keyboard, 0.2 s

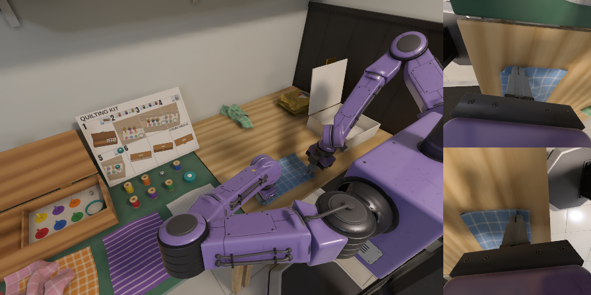R 359 694 615, -10 99 10, 47 14 -87, 2. L 133 694 489, 6 97 22, -47 -17 86, 1. Base. Camera 717, -1 67 74, 100 2 0

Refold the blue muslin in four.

R> d2 f1 s3 L> d2 f1 s4 x1
